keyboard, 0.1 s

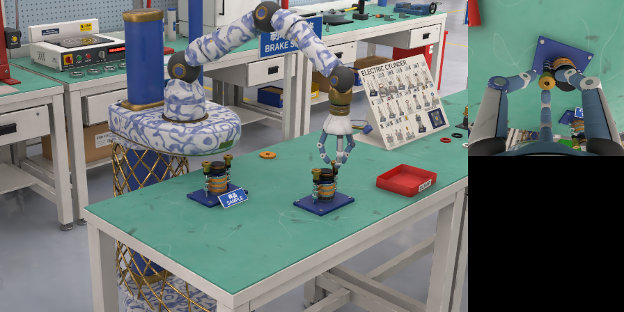R 312 720 1890, -1 100 0, -86 0 -51, 36, tips 0 -26 146, 22 13 147, -22 13 147. Base. Camera 848, 0 35 94, 100 -1 0

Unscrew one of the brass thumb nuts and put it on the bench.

> s1 e12 x7 thumb 0 3 0 index -3 -2 0 middle 3 -2 0
